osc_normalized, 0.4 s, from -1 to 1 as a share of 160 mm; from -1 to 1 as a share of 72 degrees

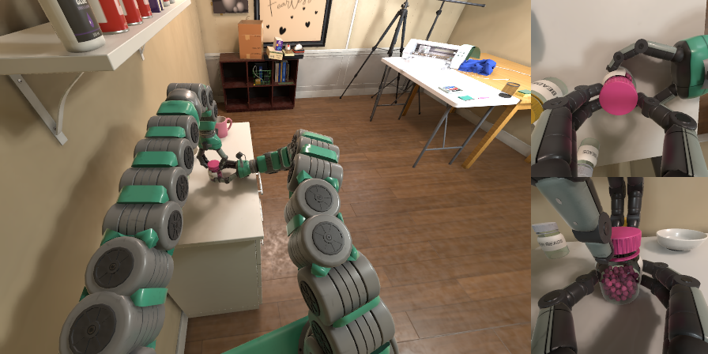R 763 -75 32, 24 95 -17, 97 -25 0, 52, tips 0 -34 145, 12 34 146, -12 34 146. L 763 -69 86, 0 1 -100, -54 -84 -1, 41, tips 0 29 145, 12 -29 146, -12 -28 146. Camera 28 -29 677, 68 -25 -68, -34 -94 0

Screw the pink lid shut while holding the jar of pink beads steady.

[0.000, 0.001, 0.000, 0.000, 0.000, 0.000, 0.41, 0.000, 0.000, 0.000, 0.000, 0.000, 0.000, 0.000, 0.000, 0.000, 0.003, 0.010, -0.001, -0.004, -0.002, -0.653, 0.58, 0.000, 0.000, 0.000, 0.000, 0.000, 0.000, 0.000, 0.000, 0.000]
